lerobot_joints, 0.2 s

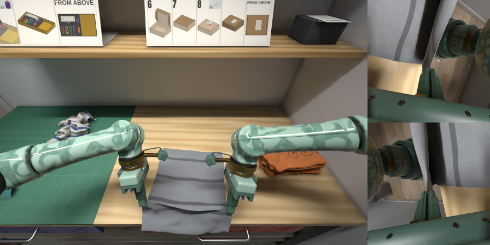R joints 93 39 -112 112 131 -81 1, 318 -135 877, -46 15 -87, 88 0 -47, 2. L joints 66 37 -79 107 130 -113 17, 335 124 875, -47 -14 -87, -88 0 47, 2. Torso joints 326. Base. Head 0 43. Camera 154 0 1367, 73 0 -68, 0 -100 0
{"right_j1.pos": 92.7, "right_j2.pos": 39.2, "right_j3.pos": -112.3, "right_j4.pos": 112.3, "right_j5.pos": 130.6, "right_j6.pos": -81.4, "right_j7.pos": 0.6, "right_grip.pos": 2, "left_j1.pos": 66.5, "left_j2.pos": 37.4, "left_j3.pos": -78.7, "left_j4.pos": 107.1, "left_j5.pos": 130.3, "left_j6.pos": -112.7, "left_j7.pos": 16.6, "left_grip.pos": 2, "t1.pos": 325.6, "forward.pos": 0.0, "left.pos": 0.0, "turn_left.pos": 0.0, "pan.pos": 0.1, "tilt.pos": 43.0}

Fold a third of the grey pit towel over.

{"right_j1.pos": 91.4, "right_j2.pos": 35.6, "right_j3.pos": -112.7, "right_j4.pos": 104.8, "right_j5.pos": 136.1, "right_j6.pos": -85.4, "right_j7.pos": -2.7, "right_grip.pos": 3, "left_j1.pos": 68.1, "left_j2.pos": 32.9, "left_j3.pos": -80.6, "left_j4.pos": 97.4, "left_j5.pos": 134.8, "left_j6.pos": -116.2, "left_j7.pos": 13.9, "left_grip.pos": 3, "t1.pos": 325.6, "forward.pos": 0.0, "left.pos": -0.1, "turn_left.pos": 0.0, "pan.pos": 0.1, "tilt.pos": 43.0}
